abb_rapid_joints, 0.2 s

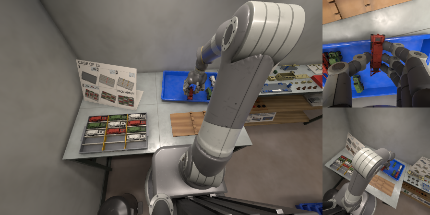R joints 17 22 4 112 -13 53 -102, 542 -105 121, 1 3 -100, 28 96 4, 21, tips 0 -23 175, 30 22 178, 0 21 178, -30 21 178. Torso joints 695. Base. Head -5 57. Camera 10 151 771, 54 -4 -84, -8 -100 0
MoveAbsJ [16.8,22.2,4.0,112.2,-13.2,53.0,-101.7], vmax, fine, tool0;
g_MoveTo 20.9;
Set_thumb [0.0,-22.8,175.4];
Set_index [30.3,21.5,178.0];
Set_middle [0.0,21.4,178.1];
Set_ring [-30.3,21.1,178.3];
Set_torso [695.0];
Set_base [0.0,0.0,0.0];
Set_head [-4.6,57.4];

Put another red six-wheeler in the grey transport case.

MoveAbsJ [11.8,18.4,4.5,118.2,-10.7,49.8,-89.9], vmax, fine, tool0;
g_MoveTo 6.0;
Set_thumb [0.0,-4.8,168.3];
Set_index [30.3,10.6,174.1];
Set_middle [0.0,9.5,174.2];
Set_ring [-30.3,9.2,174.4];
